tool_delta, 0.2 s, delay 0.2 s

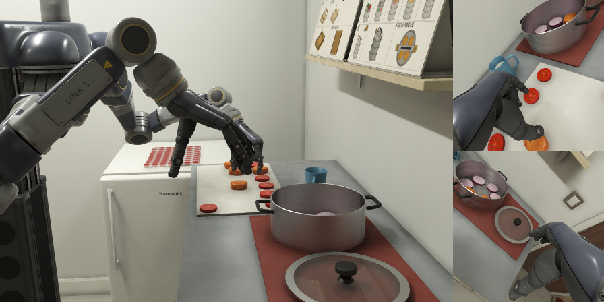R -35 219 739, 0 100 0, 98 0 22, 96, tips 15 -12 123, 21 106 124, 4 106 125, -13 107 122, -28 104 102. L 52 399 1335, -8 98 -16, -88 1 47, 46, tips 15 -5 125, 15 -88 126, 6 -43 74, -9 -40 66, -21 -39 60. Base. Camera 490, -1 25 97, 100 2 0

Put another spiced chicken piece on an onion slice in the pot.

R500500500t500500500 L464553513500500498500t500500500i500500500m500500500r500500500l500500499 B500500500
